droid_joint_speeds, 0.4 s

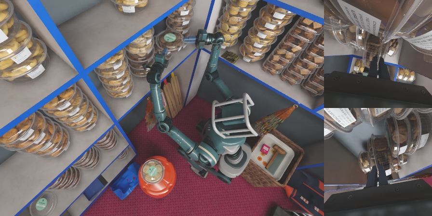R joints 96 15 -2 77 -120 86 -96, 550 -177 1193, 72 70 -1, 0 -1 -100, 6. L joints 108 7 -36 48 -81 60 -111, 584 -28 1190, 38 -92 0, 1 0 100, 6. Torso joints 71. Camera 119 539 1876, 30 -35 -89, -75 -66 0

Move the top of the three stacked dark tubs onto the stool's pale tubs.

[0.00, -0.02, -0.03, 0.21, -0.06, 0.08, 0.21, 1.00, -0.04, 0.14, 0.00, 0.27, 0.00, 0.04, 0.18, 1.00, -0.003]
